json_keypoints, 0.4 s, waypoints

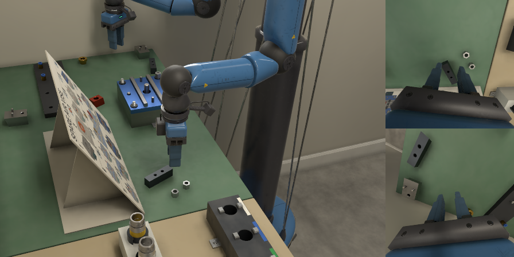R 294 -400 952, 0 0 -100, 87 50 0, 27. L 383 247 932, 0 0 -100, 35 94 0, 39. Base. Camera 829 1117 1711, -41 -71 -58, -88 47 4
{"right": {"points": [293.6, -400.2, 1072.0, 273.1, -411.9, 952.0, 314.0, -388.2, 952.0]}, "left": {"points": [382.6, 247.9, 1052.2, 393.3, 275.2, 932.1, 372.3, 219.5, 932.3]}, "base": [0.0, 0.0, 0.000]}

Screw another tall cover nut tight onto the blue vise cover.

{"right": {"points": [292.9, -399.6, 1071.9, 272.3, -411.2, 951.9, 313.4, -387.9, 951.9]}, "left": {"points": [402.4, 293.9, 1047.2, 396.7, 323.1, 927.1, 407.2, 264.5, 927.2]}, "base": [0.4, 0.0, 0.000]}
